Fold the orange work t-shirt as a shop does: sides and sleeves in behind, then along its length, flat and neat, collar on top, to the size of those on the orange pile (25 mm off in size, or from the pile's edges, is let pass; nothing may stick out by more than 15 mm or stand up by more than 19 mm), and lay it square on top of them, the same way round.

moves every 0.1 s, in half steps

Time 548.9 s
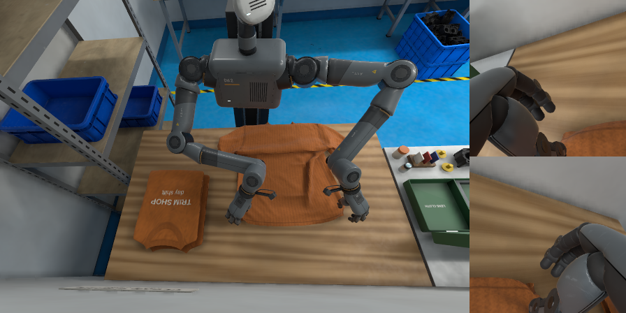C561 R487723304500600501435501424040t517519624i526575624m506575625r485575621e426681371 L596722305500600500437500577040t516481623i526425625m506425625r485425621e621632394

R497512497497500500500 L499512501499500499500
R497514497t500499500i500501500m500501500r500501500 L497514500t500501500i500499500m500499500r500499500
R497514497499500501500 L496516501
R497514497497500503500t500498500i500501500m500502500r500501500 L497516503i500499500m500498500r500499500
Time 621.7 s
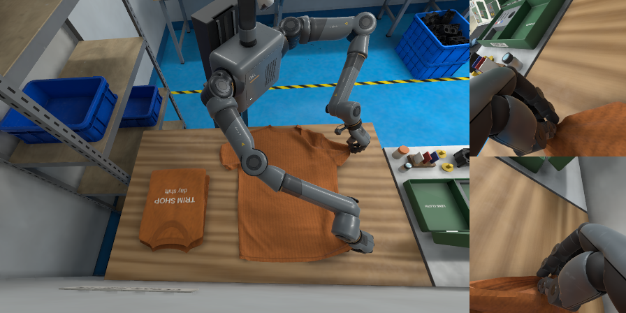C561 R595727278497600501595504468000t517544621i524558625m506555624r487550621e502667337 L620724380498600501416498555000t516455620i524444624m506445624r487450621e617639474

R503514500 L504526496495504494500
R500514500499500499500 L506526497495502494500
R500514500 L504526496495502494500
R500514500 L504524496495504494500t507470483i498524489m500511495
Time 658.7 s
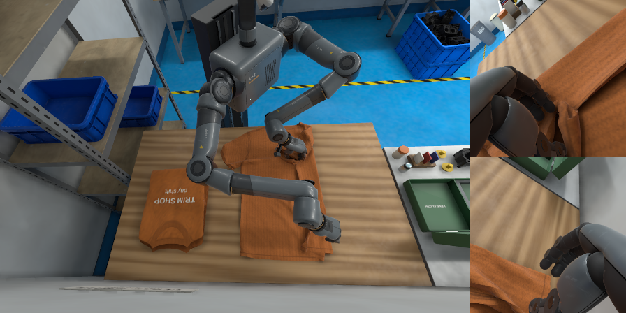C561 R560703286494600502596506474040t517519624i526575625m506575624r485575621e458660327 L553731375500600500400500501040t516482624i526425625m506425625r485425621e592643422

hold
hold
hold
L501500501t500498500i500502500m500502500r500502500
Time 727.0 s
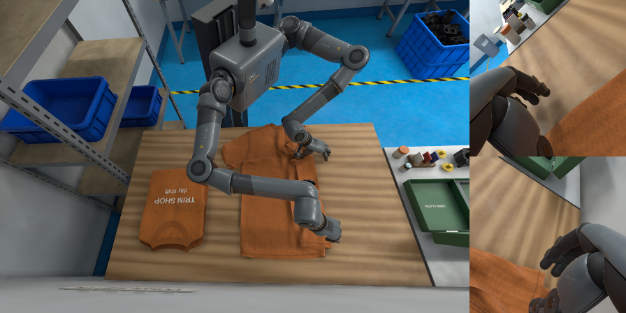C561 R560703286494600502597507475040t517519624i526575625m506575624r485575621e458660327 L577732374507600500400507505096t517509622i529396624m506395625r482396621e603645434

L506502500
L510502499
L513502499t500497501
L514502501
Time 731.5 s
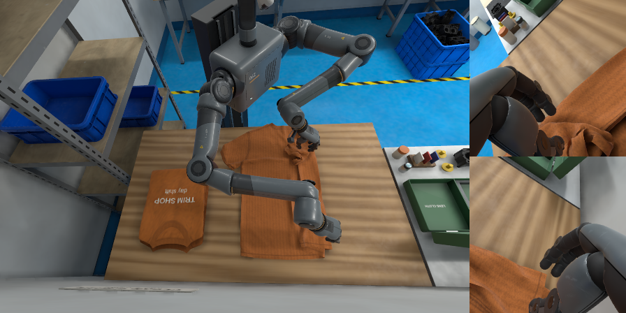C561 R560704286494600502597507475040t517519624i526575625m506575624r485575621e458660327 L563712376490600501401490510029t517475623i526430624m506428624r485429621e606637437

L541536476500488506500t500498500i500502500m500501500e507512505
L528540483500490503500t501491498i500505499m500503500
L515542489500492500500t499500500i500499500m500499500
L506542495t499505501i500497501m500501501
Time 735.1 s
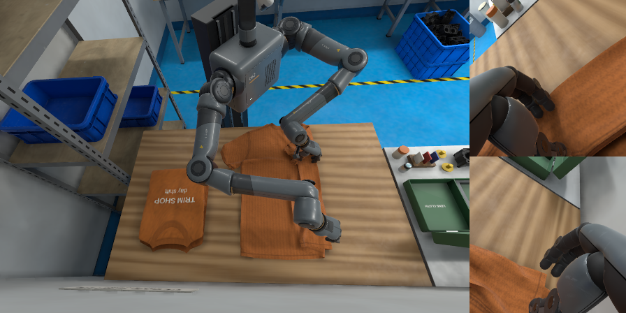C561 R560703286494600502597507475040t517519624i526575625m506575624r485575621e458660327 L568732372491600500400491501044t517482624i526423625m506421624r485423621e602648434

L494504500t500508500i501491500m500491501r499494500
L496506501m500494501r500497500
L496506501500500500500t500509500i501491500m500491500r499494500
L496506501m500493500r500497500
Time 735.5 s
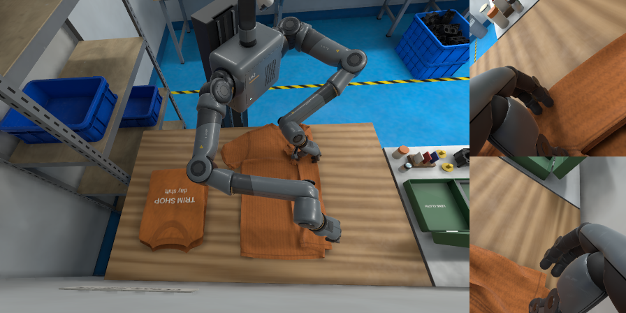C561 R560703286494600502597507475040t517519624i526575625m506575624r485575621e458660327 L567732372493600501400493501059t517490624i527415625m506414624r484418621e602649433

L496506501500500500500t500509499i501491499m500491500r500495500
L496506501t500508499i501492499m500492500r500496500
L496504501500500500500t500508499i501492499m500492500r500495500
L496504501
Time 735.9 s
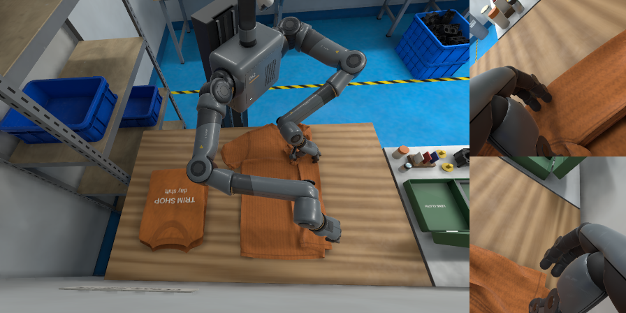C561 R560703286494600502597507475040t517519624i526575625m506575624r485575621e458660327 L565732372494600500400494501076t517499623i528406624m506408624r484412621e601649432

L499506501t501503500i500498500
Lt501494501i500505501m500500501r500504500
Lt500485502i499511502m500504501
Lt501477500i499515501m500507500
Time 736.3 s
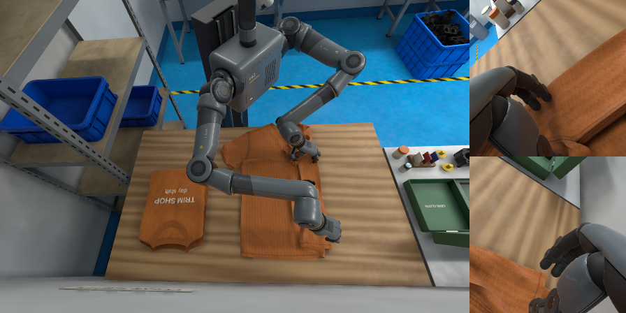C561 R560703286494600502597507475040t517519624i526575625m506575624r485575621e458660327 L565732372494600500400494501075t517498623i528406624m506407624r484412621e601649432

L500506500501500501500t501479499i499514500m500507500
Lt501488498m500506500r500503500
Lt500495499i499509499m500507500r501508500
Lt499500500i499507500m500507501r501510500
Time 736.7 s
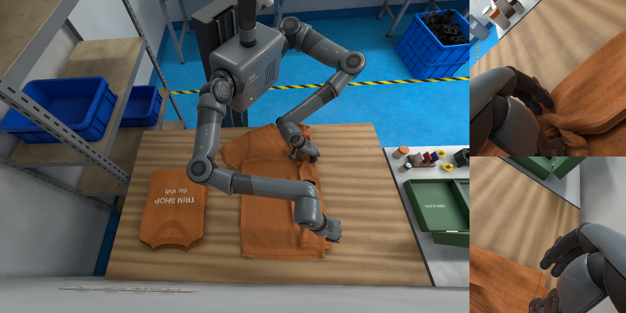C561 R560703286494600502597507475040t517519624i526575625m506575624r485575621e458660327 L565732372494600501400494501042t518477623i527419624m506416624r484418621e600649431

Lt499502500r501509500
Li500504500m500504500r501506500
Lm500503500r500504500
Lt500501500r500503500
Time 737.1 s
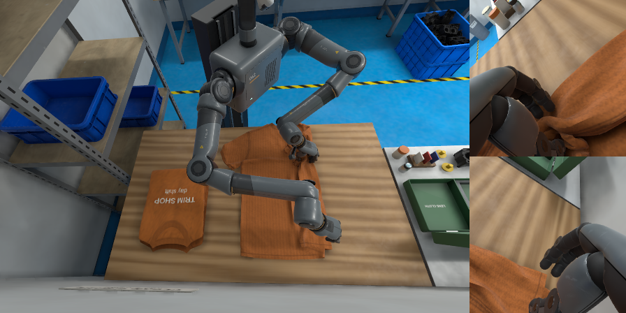C561 R560703286493600502597507475040t517519624i526575625m506575624r485575621e458660327 L565732372494600501400494501039t517479623i526424624m506422624r485427621e601649432

hold
Lt500501500
hold
Lt500502501
hold
Li500501500
Lr500501499
hold
Lr500501500
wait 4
L499496501500500500500t500501500i500500501m500499501r500499500
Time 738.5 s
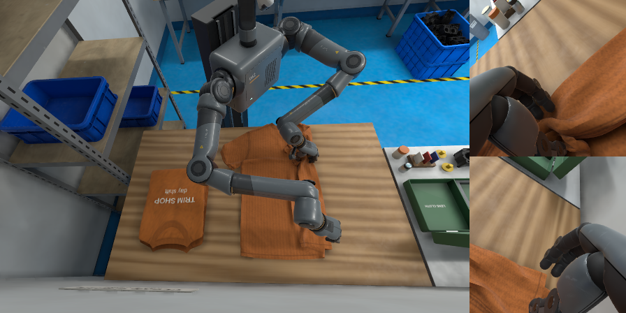C561 R560703286493600502597507475040t517519624i526575625m506575624r485575621e458660327 L565732372494600501400494501041t517481624i526424624m506423624r485429621e601649432

L497488503500502500500t500505500i500496501m500496501r499493500
L497472503t500509500i501492500m500493500r499488500
L491454505500504500500t500509500i501492500m500493500r499487500
L475440512500510500500
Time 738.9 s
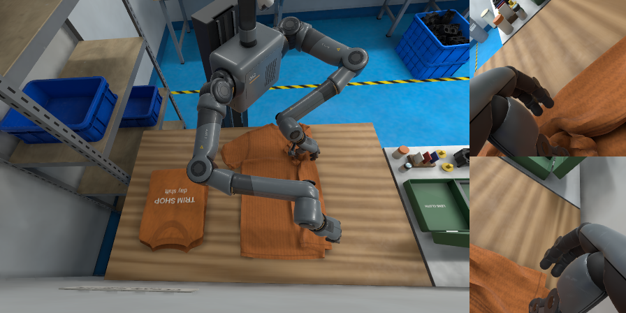C561 R560704286493600502597507475040t517519624i526575625m506575624r485575621e458660327 L564726372494600501400494503055t517488624i527417625m506417625r484419621e602647432

L461432520500516500500t500501500i500499500m500499500r500498500e504464502
L441432527500520497500t500501500e496462490
L428440534500522497500t500498500i500502500m500503500r500503500e487466480
L419450539501522499500t500496500i500501500m500501500e472452469
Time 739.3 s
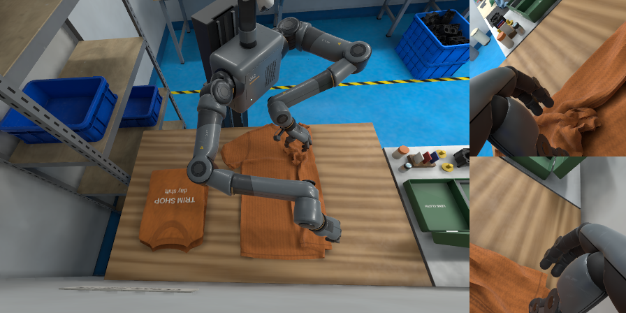C561 R560703286494600502597507475040t517519624i526575625m506575624r485575621e458661327 L550710379496600501402496519056t517490624i527417625m506417625r484417621e601639431

L416458539501518499500t500490500i500503500m500502500e464442460
L425474534501518499500t500499500i500501500r500501500e465464464
L440482520500518500500t500492499i500506499m500504499e464470470
L468492510t500503500i500501500m500501500e479478484
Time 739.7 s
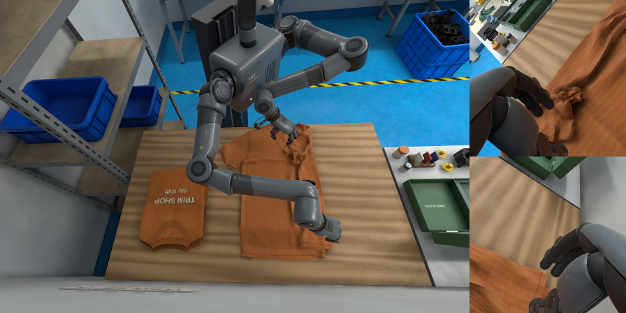C561 R560703286494600502597507475040t517519624i526575625m506575624r485575621e458660327 L535705385497600501405497532046t517483623i526421624m506420624r484418621e593629423

L491498502
L500500500501500501500
hold
R499500499 L503500500t500502500i500499500
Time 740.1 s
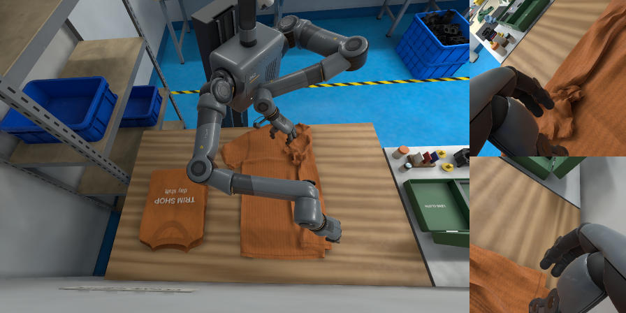C561 R560704286493600502597507475040t517519624i526575625m506575624r485575621e458660327 L534704385496600502405496532051t517487624i527419625m506419625r484418621e592628422

R492502491499494496500 L508504500499496499500t500501500
R484506482497490494500t500499500i500501500m500501500r500501500 L518508499497490494500t500502500i500498500m500498500r500499500
R478510476499486493500 L524512497497486494500
R477516475500484492500m500501500r500501500 L526516498497486494500t500503500i500498500m500497500r500498500
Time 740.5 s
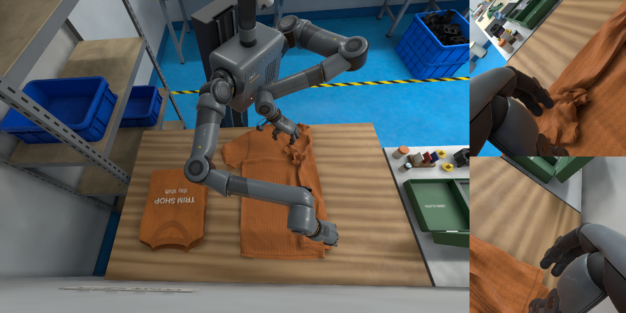C561 R556705282498600501599502483041t517518624i526575625m506576625r485576621e456660327 L539707384499600500403499525054t517488624i527418625m506417625r484418621e592629422

R476522473499486490500t500499500r500501500 L526522498499484493500
R478528476498486491500t500499500i500501500m500501500r500501500 L526528498499486493500t500502500i500498500m500498500r500498500
R481532479499488493500r500501500 L521532500499488493500
R485536484500490494500 L517534498499490496500t500501500r500498500
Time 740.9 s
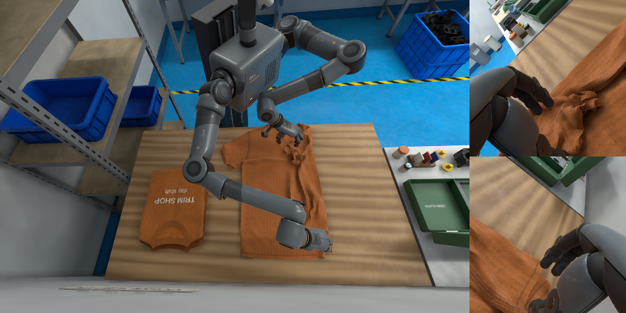C561 R552712277504600500600496493043t517517624i526576625m506577625r485577621e454663328 L544713384504600499401505515058t517491624i527416625m506415625r484416621e592632422

R489536488 L513536499500494497500t500501500
R495538494500496497500 L508538500500496497500
R497542500 L501540501
R500544500 L499540501
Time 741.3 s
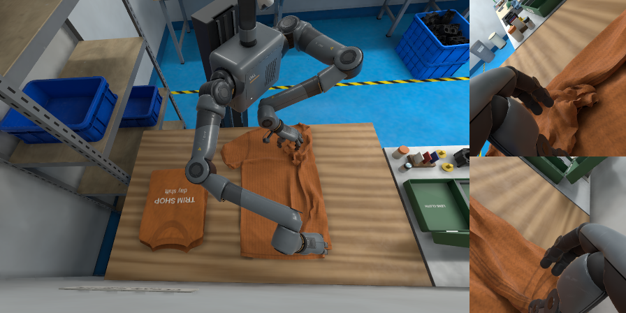C561 R551721276506600500600494496043t517517624i526576625m506577625r485577621e454666329 L545722384506600500401506512059t517491624i527416625m506415625r484415621e591637420

R501542501 L500536500
R500536500 L500532500e490510493
R500530500 L500528500499500501500
R499524501 L500524500
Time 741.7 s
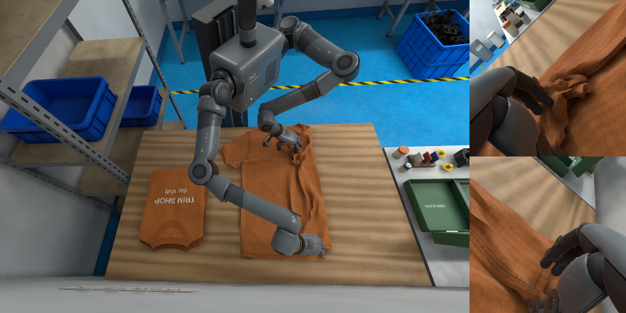C561 R551728276506600500600494495043t517517624i526576625m506577625r485577621e456670330 L545728384506600499401506512059t517491624i527416625m506415625r484415621e589640419

R499518501 L499518501
R501514501 L500514500
R501510501 L500510500
R500506500
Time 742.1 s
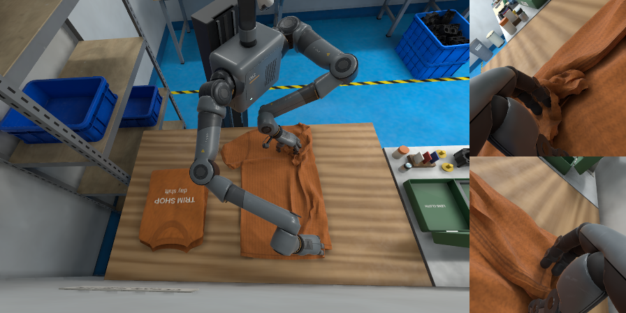C561 R551731276506600500600494495043t517517624i526576625m506577625r485577621e457671331 L545731384506600499401506512059t517491624i527416625m506415625r484415621e588642419

Li500499500
L500502500
hold
hold
R500500500500500503500 L500502503
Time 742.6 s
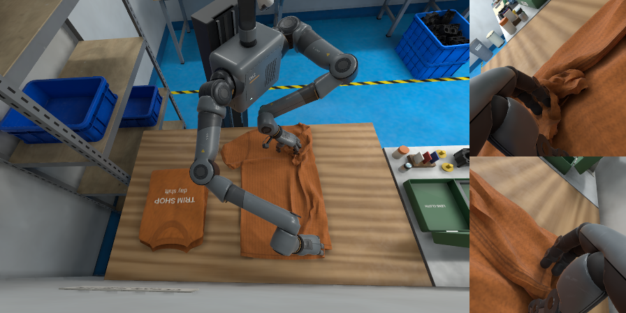C561 R551731276506600500600494495043t517517624i526576625m506577625r485577621e457671331 L545732384506600499401506512059t517491624i527415625m506415625r484415621e588642418

R501502499500500506500 Lt500498500i500502500m500502500r500502500
L501502501t500494500i500503500r501506500
R500502500 L506502500501498499500t501482498i499510499m500505499
Ri500501499 L506502500t502468493i499518497m500510498r500505500
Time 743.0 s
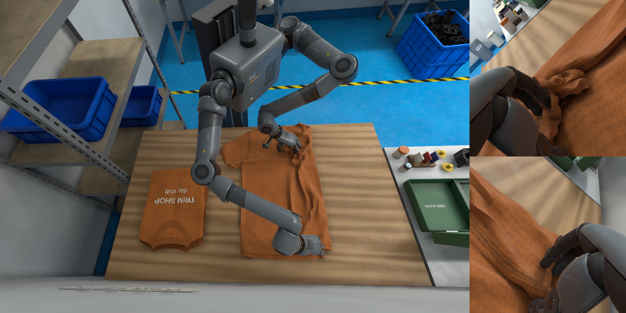C561 R551732276503600500600497495043t517517624i526576625m506577624r485577621e458671331 L546732384506600499401506511050t517484624i527419625m506417624r484419621e588642418

L504502499500500500500t504460487i498524495m500515497r500505500
L507500499t503473491i499519496m500514498r501508500
Rt500501500i500498500m500498500r500498500 Lt501490496i499510498r501509500
Rt500507499i500497500r500495500 L506500500t499504503i500501501m500502501r500505500
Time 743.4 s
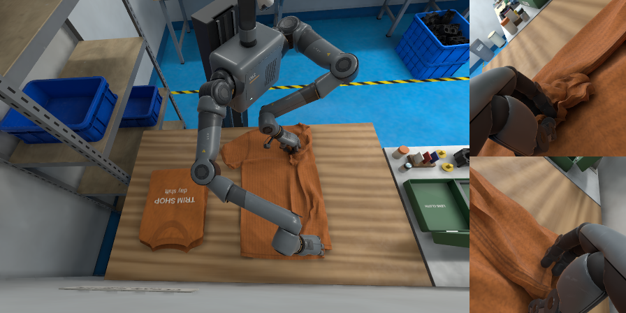C561 R551732276503600500600497495043t517517624i526577624m506577624r485577621e458671331 L547732384506600499401506511001t519453615i525438622m506432622r485428621e589642419

R503500500t501515497i499493499m500496499 L506500497500500497500t498516506i500495502m500498502r500501500
R506500500t502527493i499486497m500492498r500496500 L506500497t498525507i501490502m500495502r500498500
R506502500t504535487i498479495m500488497r500496500 L506500500t498519505i501493502m500498501r500501500
R506500500499500499500t503528488i499482495m500489497r500495500 L506500500499500499500i500496501m500499501
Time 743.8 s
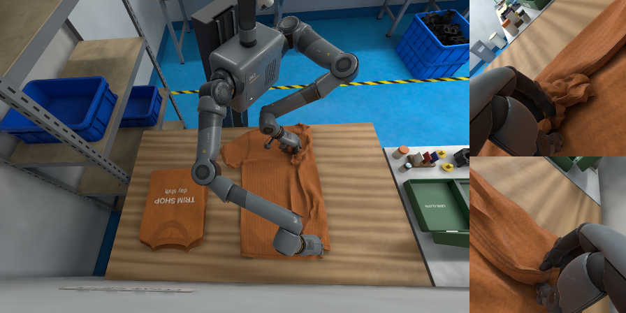C561 R552732276503600500600497495005t519544617i525562622m506568623r485571621e459671331 L548732384508600499401508511027t517474622i526431624m506430624r485428621e589641419

R507498499t502514495i499489498m500492499r501494500 L506500500500500497500t500500501i500500501m500501501r500504500
R506500500t501506499i499492498r501494500 L506500500500500497500t500495500m500500501r500505500
R506500500501500499500t501502501i499493499m500497501r501494500 L507502499500500497500t501484497i500506499m500503499
R506500500500500497500t500500502r500495500 L507502499499500496500t503471490i499515495m500507497r500503500
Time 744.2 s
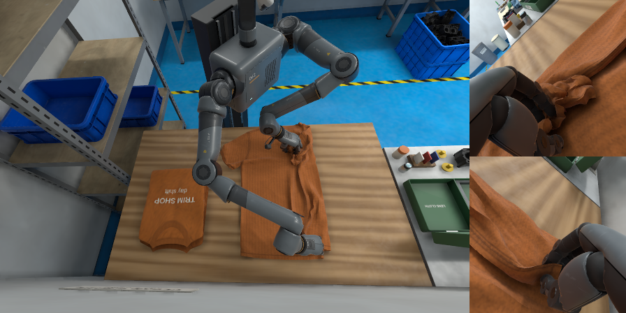C561 R553732276504600500600496495000t518548617i525562623m506562622r486563621e459672331 L549732384510600499401510511021t517470623i525433624m506431624r486434621e589641419

R507500499t500499502i499494499r500496500 L504500499499500496500t505464483i498521493m500511496r500502500
R506500500500500497500t500499501m500497500r500496500 L504500499499500496500t504473486i499517494m500510497r500503500
R506500500500500497500t500501500i499493498m500497500 L504500499499500496500r500503500
R506500500499500496500t501508497i499490497m500495499r500498500 L503500500499500496500t504479488i499517493m500508498r500503500
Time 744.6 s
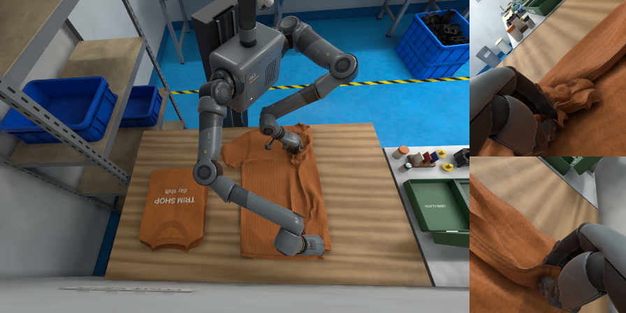C561 R554732276506600500600494495000t518546619i525560624m506560623r486559621e460672331 L551732383513599499401513511000t517453618i525439623m506438622r486436621e588641418

R506500500500500494500t502513494i499487496m500494498r500498500 L504500502499500496500t504478488i499518493m500509498r500503500
R506502500500500494500t504523487i498481492m500491496 L506502500500500497500r500503500
R504502499500500494500t504524486i498480491m500491496r500498500 L507502499t504477487i498519492m500510496r500503500
R503500500499500493500t504525485i498479491m500491496 L507502499t505476487i498520492m500511496r500503500
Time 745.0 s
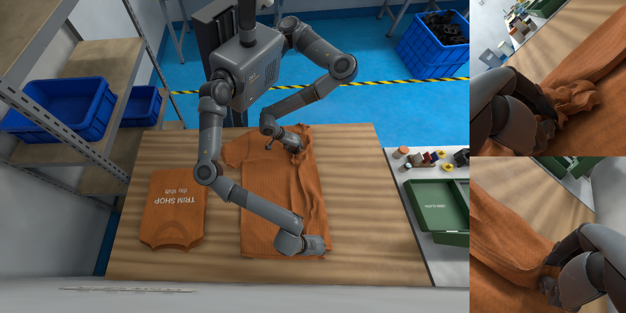C561 R556732275511599499599489495000t518547619i525559624m506557623r487557621e460673331 L552732383515599498402515511000t517453618i525440623m506438623r486440621e588641418

R503500500500500492500t504525485 L506502500
R503500500500500494500m500491496r500499500 Lt505476486
Rt504526485i498478490r500498500 Lt505475486i498521491m500512496r500501499
Rm500490496 Lt505475485
Lr500501500
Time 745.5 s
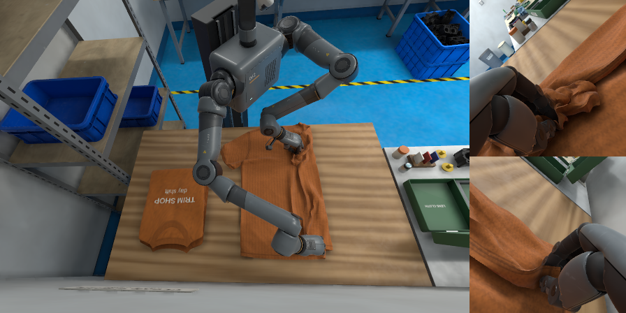C561 R556732275515599499599485496000t518548619i525559624m506557623r487554621e459674332 L552732383515599498402515511000t517453619i525440624m506439624r487443621e588641418

Ri498477490 Lt505474485i498522491m500512495r500501500
hold
Li498522490r500501500
Rt505527484r500499500 Lt505473484m500513495r500501500
Rm500490495
Li498522490r500501500
R501502501i498476489
Rm500489495
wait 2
R501494499500500503500 L503490500501502504500
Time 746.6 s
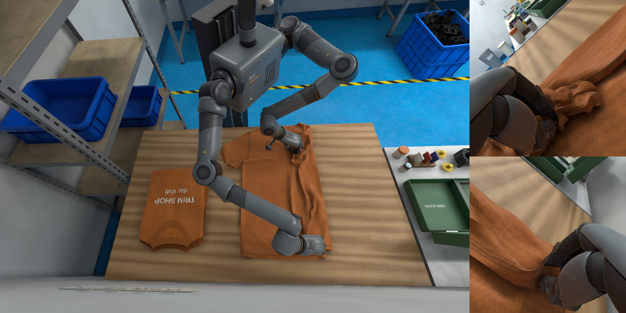C561 R556732276515599499599485496000t518548619i525559624m506557624r487553621e459674332 L552732383515599498402515511000t517453619i525440624m506439624r487445621e588641418

R504486496501502504500 L506478500501506507500
R507478496500504506500 L508468500501506507500
R507474496500504506500 L508462500501508507500e520464519
R507468493500504506500 L511458500501508507500e520456522
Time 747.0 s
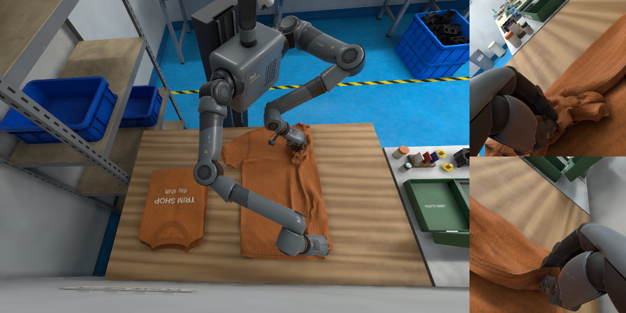C561 R558728275511599499599489494000t518548619i525560625m506556624r487553621e460672331 L554726383510599499402510516000t517453619i525440624m506439624r487445621e593635422

R509464492500504506500 L514452501500508506500e523460528
R513462491500506506500 L517450501501510504500e528462534
R516460491500506506500 L521448500501512504500e527460538
R517460492501506504500 L523450498501510504500e527458541
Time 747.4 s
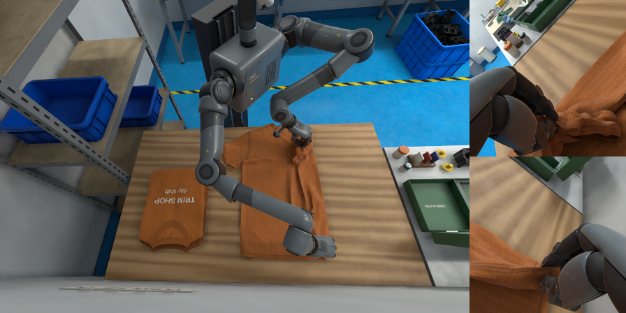C561 R560719273506600499599494489000t518548619i525560625m506556624r487553621e463668329 L558713383506600498403506525000t517453619i525440624m506439624r487445621e598626429

R519462494501506504500 L524450500503510506500e526460546
R520462492500506503500 L527450500503512506500e526462552
R523462493500506503500 L531450499503512506500e523462555
R526464493500506503500 L533456500501512504500
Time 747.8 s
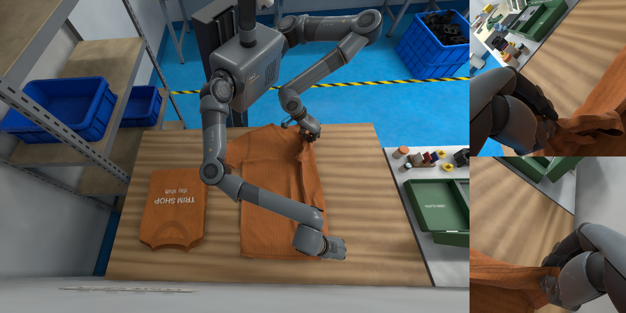C561 R565710271504600500599496484000t518548619i525560625m506556624r487553621e468665327 L564702383501600500406501533000t517453619i525440624m506439624r487445621e604618440

R526466493500506503500 L533458500501512504500
R524472494500506503500 L534462499501512501500
R524476494500506503500 L534468499500512500500
R526480495500506503500 L531474499500512500500
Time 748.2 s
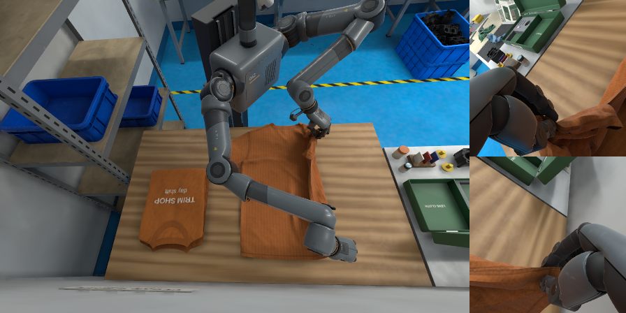C561 R570704270501600500598499480000t518548619i525560625m506556624r487553621e474662327 L571694383500600500409500542000t517453619i525440624m506439624r487445621e608613452

R527482497500506503500 L530478500500510500500
R521486497 L527482500500510500500
R520488498500504500500 L524486500500508500500
L514492501500504500500
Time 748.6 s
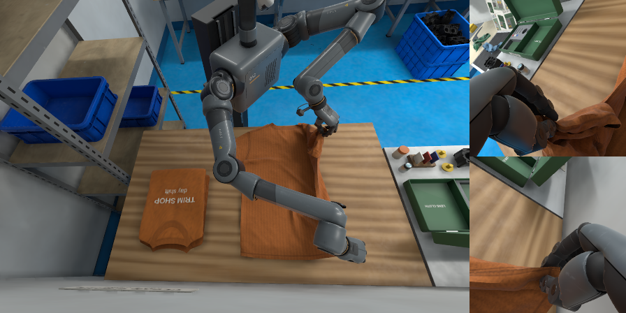C561 R575701269500600500597500477000t518548619i525560625m506556624r487553621e480660327 L577691383500600500412500548000t517453619i525440624m506439624r487445621e609611460

hold
hold
hold
hold
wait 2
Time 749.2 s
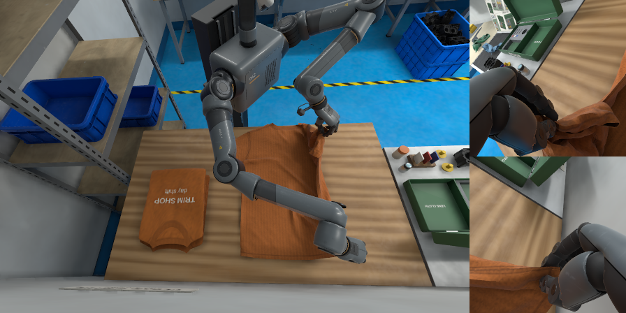C561 R575702269500600500597500477000t518548619i525560625m506556624r487553621e480660327 L577691383500600500412500548000t517453619i525440624m506439624r487445621e610611461

hold
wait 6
R507504499499502499500 L511506500500504500500
R516510499497504494500 L521514500500506500500
R521514500497506494500 L530522500499508501500
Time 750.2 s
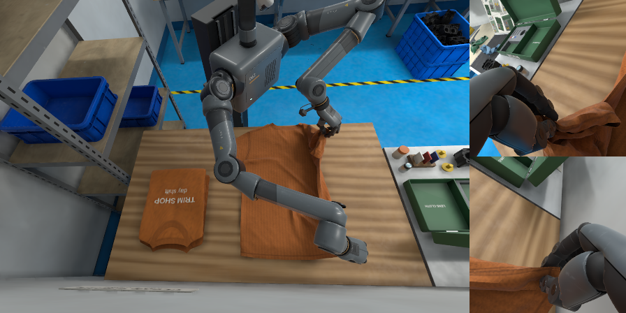C561 R577703269503600499597497475000t518548619i525560625m506556624r487553621e481661327 L580693383500600500414500551000t517453619i525440624m506439624r487445621e610612463

R523518498499508493500e506504503 L533526500499510501500
R526520498498508491500 L537528502500510500500
R526522498496508490500 L538532500500508500500t505473484e509510524
R526526498496508490500 L541536500500508500500
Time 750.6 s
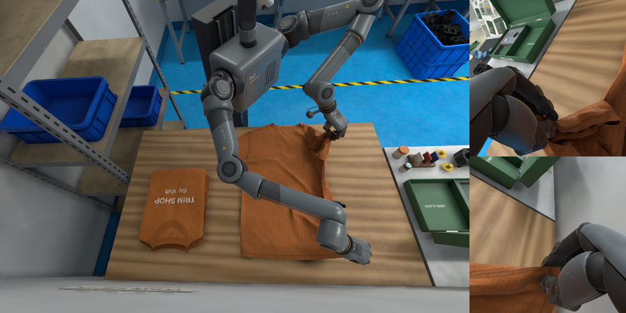C561 R583708268509600497595490469000t518548619i525560625m506556624r487553621e483663328 L589700383500600500417500557000t517453619i525440624m506439624r487445621e612616468

R527528497498510491500 L540538502500510500500
R528530498498510491500 L541542503499510501500i498523490
R528532501495508491500 L541544500499508501500
R527534500495508491500 L540546502500508500500t505472484r500501500
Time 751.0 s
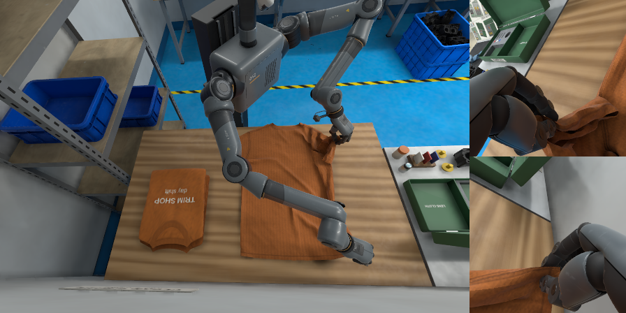C561 R589714268515599494592484463000t518548619i525559625m506556624r487553621e486667330 L598709383500600500422500562000t517453620i525441625m506439624r487445621e614621472

R524534497496508493500 L537546502500508500500m500513494
R523534498497506494500 L537546502499506501500i498523489m500514494e504520507
R521534500497506494500 L534546501499506501500t505472483i498524489r500501500
R518532499497506494500 L528542501
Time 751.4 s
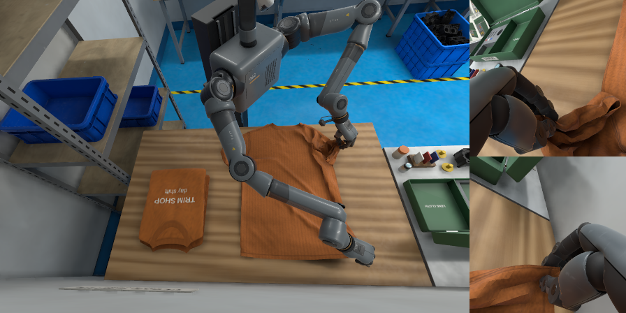C561 R594722267519598491589479459000t518548619i525559625m506556624r487553621e492670333 L606719384499600500425499566000t517453620i525440625m506439625r487446621e615626474

R516530499497506494500 L525540501500504500500
R514526501 L523536501499504499500
R511522500497504497500 L518530502
R507510499 L510516502
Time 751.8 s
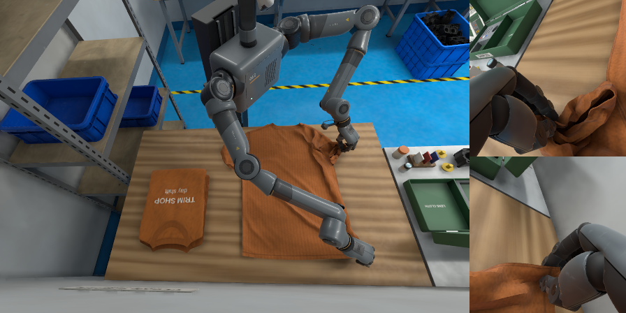C561 R597727267521597489587476456000t518548619i525559625m506556624r487553621e496672336 L610727384500600500426500567000t517453620i525440625m506439625r487446621e616631474

L503504500
hold
hold
hold
hold
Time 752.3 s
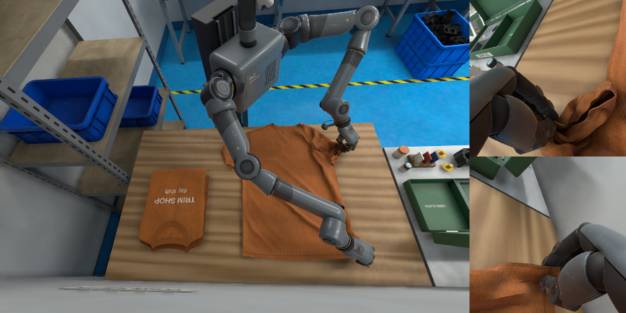C561 R597727267522597489587476456000t518548619i525559625m506556624r487553621e496673336 L610727384500600500426500567000t517453620i525440625m506439625r487446621e616631474

L508502500500502500500
L517504501
L518504502500502500500
L518504502500504500500
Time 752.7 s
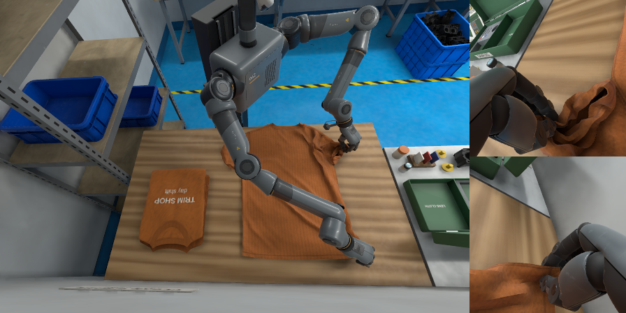C561 R597727267521597489587476456000t518548619i525559625m506556624r487553621e496673336 L613728384500600500427500568000t517453620i525440625m506439625r487446621e616631475

L521504502500506500500
L521502502e500492506
L518502502500504500500
L517502501500504500500
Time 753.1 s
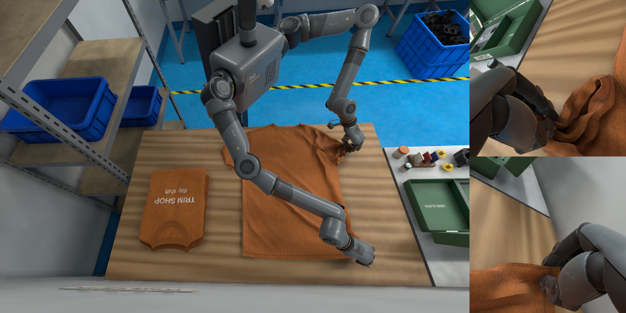C561 R597727267521597489587476456000t518548619i525559625m506556624r487553621e496673336 L617728385500600500429500570000t517453620i525440625m506439625r487446621e616630476

L511502500
hold
hold
hold
hold
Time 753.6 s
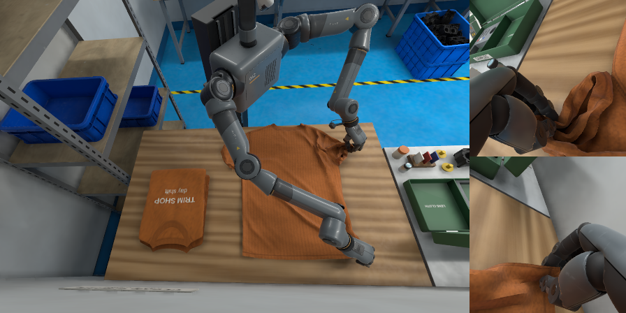C561 R597727267521597489587476456000t518548619i525559625m506556624r487553621e496673336 L619728385500600500430500571000t517453620i525440625m506439625r487446621e616630477

R500502500 L499506501
R501506501 L497514500
R503508500 L499514499t504481490i499518493m500511496r500498500
R503506500 L501508499t501499499i499508497m500505498r500495500
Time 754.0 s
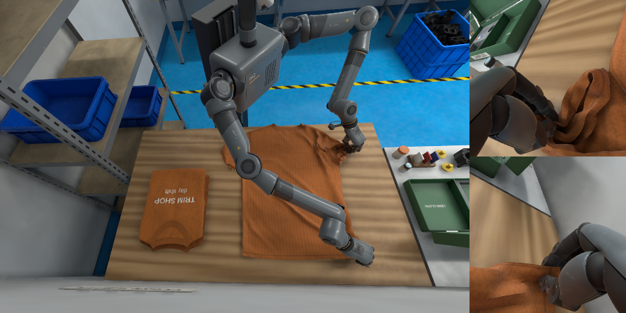C561 R598729267521597489587476456000t518548619i525559625m506556624r487553621e497673337 L619731385500600500430500571000t517453620i525440625m506439625r487446621e616632476

R503504500 L503502497t500518503i500495499m500496499r499491500
R501504499 L503498494t500514504i500499500m500501500r500495500
L503488494t500519503i501492501m500495500r499492500
R501502501 L501474499t500508501i500497500m500498500r500496500
